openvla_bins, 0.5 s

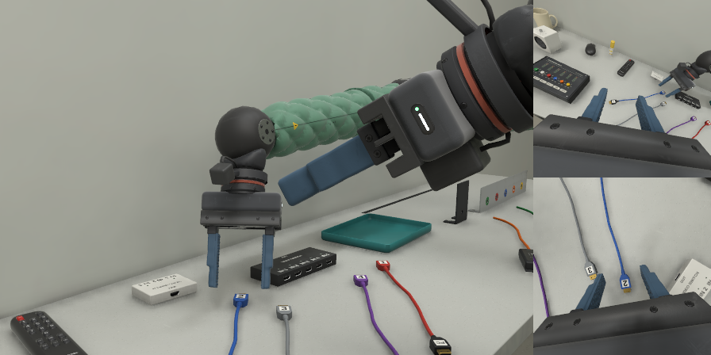R -38 142 816, -3 98 -22, -100 -1 7, 62. L 38 0 436, -74 42 53, 49 -21 84, 51. Camera 323, 0 -98 -17

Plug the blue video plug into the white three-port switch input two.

128 147 125 128 128 128 83 128 128 128 128 128 127 84
